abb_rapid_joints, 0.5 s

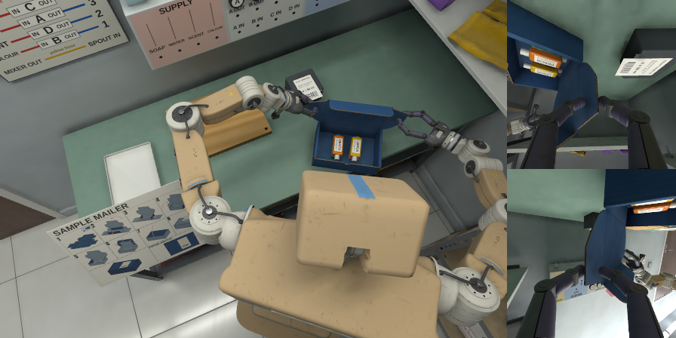R joints 67 34 -88 47 1 53 -22, 601 -173 177, 39 91 -13, -92 39 0, 18, tips 0 -16 146, 0 18 146. L joints 85 41 -88 91 -40 -5 -2, 562 140 180, 49 -55 -67, 75 67 -1, 17, tips 0 17 146, 0 -16 147. Torso joints 472. Base. Camera -98 104 1173, 35 15 -93, 30 -95 -4
T_ROB_R: MoveAbsJ [66.7,34.2,-88.2,47.2,1.1,53.0,-22.1], vmax, fine, tool0;
T_ROB_R: g_MoveTo 18.0;
T_ROB_R: Set_thumb [0.0,-16.2,146.3];
T_ROB_R: Set_index [0.0,18.5,146.4];
T_ROB_L: MoveAbsJ [84.8,40.7,-87.8,91.3,-39.8,-5.0,-2.3], vmax, fine, tool0;
T_ROB_L: g_MoveTo 17.3;
T_ROB_L: Set_thumb [0.0,17.5,146.0];
T_ROB_L: Set_index [0.0,-16.4,146.9];
Set_torso [472.1];
Set_base [0.0,0.0,0.0];

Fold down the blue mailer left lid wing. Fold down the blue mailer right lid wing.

T_ROB_R: MoveAbsJ [66.7,34.0,-88.2,48.1,1.0,51.8,-22.1], vmax, fine, tool0;
T_ROB_R: g_MoveTo 0.0;
T_ROB_R: Set_thumb [0.0,-4.5,145.4];
T_ROB_R: Set_index [0.0,11.0,146.4];
T_ROB_L: MoveAbsJ [84.7,39.7,-87.9,91.0,-39.5,-5.7,-1.9], vmax, fine, tool0;
T_ROB_L: g_MoveTo 0.0;
T_ROB_L: Set_thumb [0.0,7.6,146.1];
T_ROB_L: Set_index [0.0,-5.4,147.1];
